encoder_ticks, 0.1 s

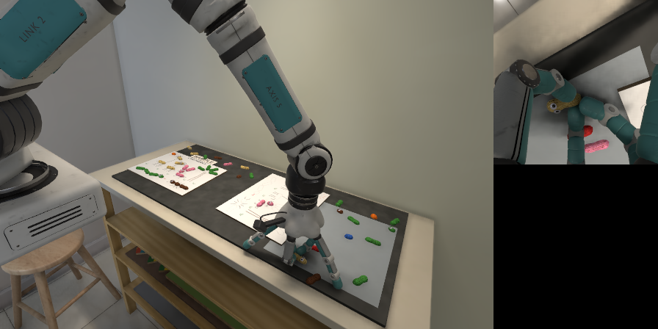R joints 47 42 103 0 35 -54, 424 -388 14, 0 0 -100, 99 12 0, 11, tips 0 -14 133, 108 -35 134, 7 9 132, -8 12 134, -104 -34 136. Torso joints 669. Base. Camera -5 -543 453, 74 52 -43, 58 -81 3
2581,2524,3217,2049,2448,1438,11,0,-14,133,108,-35,134,7,9,132,-8,12,134,-104,-34,136,669,0,0,2048

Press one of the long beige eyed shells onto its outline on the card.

2567,2507,3207,2042,2479,1421,7,0,-11,131,105,-34,136,7,9,131,-7,9,132,-104,-34,136,669,0,0,2048
